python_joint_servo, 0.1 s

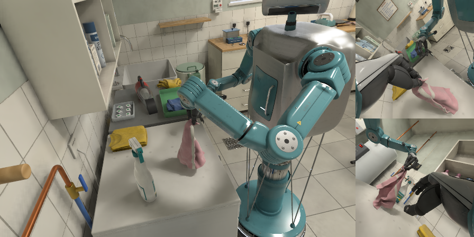R joints -2 36 -21 121 94 -22 -62, 404 -83 1001, 47 63 -62, 38 49 79, 46, tips 15 16 125, 21 77 126, 4 77 126. L joints 62 35 -40 96 94 -87 -40, 464 127 1101, 0 -12 -99, -1 99 -12, 0, tips 15 -37 126, 21 -49 125, 5 -47 125. Torso joints 377. Base. Camera 562 820 1555, -5 -84 -53, -99 12 -10
right.servo_j([-0.042, 0.622, -0.361, 2.115, 1.646, -0.376, -1.090])
right.gripper.move(0.046)
right.move_thumb(0.015, 0.016, 0.125)
right.move_index(0.021, 0.077, 0.126)
right.move_middle(0.004, 0.077, 0.126)
left.servo_j([1.080, 0.619, -0.695, 1.677, 1.648, -1.522, -0.699])
left.gripper.move(0.000)
left.move_thumb(0.015, -0.037, 0.126)
left.move_index(0.021, -0.049, 0.125)
left.move_middle(0.005, -0.047, 0.125)
torso.move(0.377)
base.move(0.000, 0.000, 0.000)

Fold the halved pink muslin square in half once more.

right.gripper.move(0.045)
right.move_thumb(0.016, 0.017, 0.125)
right.move_middle(0.004, 0.078, 0.126)
left.servo_j([1.132, 0.596, -0.679, 1.647, 1.672, -1.545, -0.680])
left.move_thumb(0.019, -0.074, 0.108)
left.move_index(0.018, -0.026, 0.113)
left.move_middle(0.005, -0.036, 0.119)
